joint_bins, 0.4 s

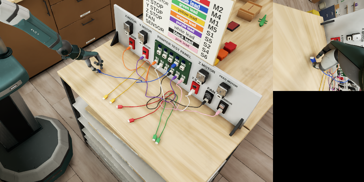R joints -65 30 117 -14 -45, 317 509 24, 51 8 -86, -15 99 0, 9, tips 15 31 124, 15 66 125, 6 44 74. Torso joints 610. Base. Camera 1142 22 1009, -45 42 -78, 69 72 -1

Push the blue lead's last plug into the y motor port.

127 128 125 131 129 2 128 129 128 128 125 128 128 128 128 128 128 128 128
